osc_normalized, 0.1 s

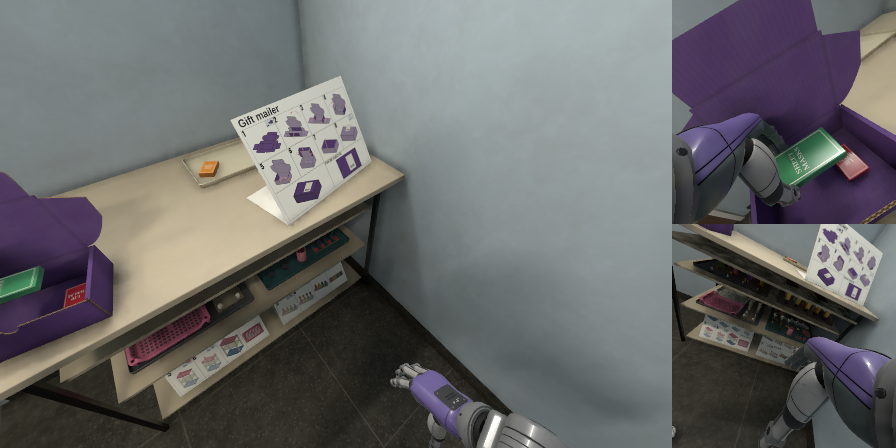R 255 -133 750, -7 12 -99, 87 50 0, 96, tips 15 -12 123, 21 105 124, 4 106 126, -13 107 122. L 334 679 926, 7 -10 -99, -85 -53 -1, 51, tips 15 -13 124, 21 -80 125, 3 -79 125, -12 -78 121. Base. Camera 149 7 1357, 70 6 -72, 9 -100 0

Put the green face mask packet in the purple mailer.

[0.000, 0.000, 0.000, 0.000, 0.000, 0.000, -1.00, 0.000, 0.000, 0.000, 0.000, 0.000, 0.000, 0.000, 0.000, 0.000, 0.000, 0.000, 0.000, 0.007, 0.017, -0.106, 0.000, 0.000, 0.000, 0.25, 0.000, 0.000, 0.000, 0.000, 0.000, 0.000, 0.000, 0.000, 0.000, 0.000, 0.000, 0.000, 0.000, 0.000, 0.000]
